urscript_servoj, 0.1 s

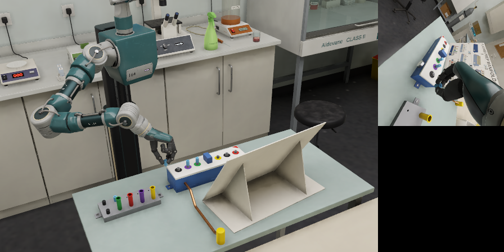R joints 44 57 -46 111 77 -60 -39, 527 -157 128, 30 -7 -95, 27 96 1, 5, tips 15 36 124, 23 56 125, 6 56 125, -10 41 57, -22 41 52. Torso joints 749. Base. Camera 1572 -827 968, -70 52 -49, 62 79 -4
servoj([0.7731, 0.9981, -0.8087, 1.9339, 1.3408, -1.0517, -0.6845])
rq_move(241)
set_thumb([0.015, 0.036, 0.124])
set_index([0.023, 0.056, 0.125])
set_middle([0.006, 0.056, 0.125])
set_ring([-0.010, 0.041, 0.057])
set_little([-0.022, 0.041, 0.052])
set_torso([0.749])
set_base([0.000, 0.000, 0.0000])

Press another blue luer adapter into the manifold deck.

servoj([0.8519, 0.8435, -0.8551, 1.8890, 1.2686, -1.1259, -0.5973])
rq_move(255)
set_thumb([0.016, 0.045, 0.121])
set_index([0.023, 0.052, 0.124])
set_middle([0.006, 0.051, 0.123])
set_ring([-0.010, 0.042, 0.056])
set_little([-0.022, 0.042, 0.051])
set_base([0.000, 0.000, -0.0001])
